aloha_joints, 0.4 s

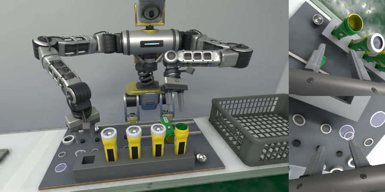R joints 97 55 -119 98 92 -76 8, 422 -318 92, -12 -10 -99, 55 -83 2, 47. L joints 83 26 -91 125 -134 95 -57, 424 45 194, 60 0 -80, 35 -90 26, 47. Torso joints 462. Base. Camera 957 -138 520, -89 10 -44, 12 99 -2
[1.448, 0.452, -1.590, 2.174, -2.339, 1.659, -0.998, 0.43, 1.699, 0.961, -2.076, 1.704, 1.597, -1.323, 0.133, 0.43, 0.462, 0.000, 0.000, 0.000]

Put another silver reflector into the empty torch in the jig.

[1.408, 0.559, -1.361, 1.909, -2.052, 1.624, -0.865, 0.43, 1.616, 0.911, -2.092, 1.555, 1.586, -1.279, -0.230, 0.43, 0.462, 0.000, 0.000, 0.000]
